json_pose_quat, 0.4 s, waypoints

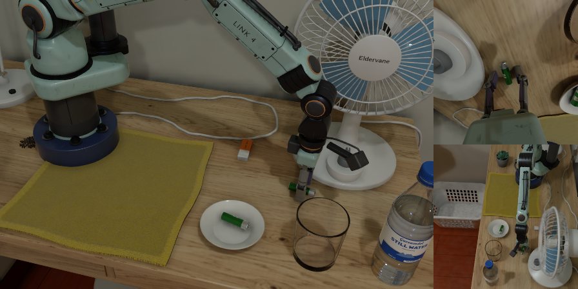R 362 316 20, -5 8 -100, 56 -82 -9, 34. Camera 776 -133 582, -67 41 -62, 51 86 2
{"arm": {"position": [0.362, 0.316, 0.020], "rotation": [0.044, -0.955, -0.294, 0.013], "gripper": 0.034}}

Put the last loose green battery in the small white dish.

{"arm": {"rotation": [0.044, -0.953, -0.299, 0.014], "gripper": 0.002}}
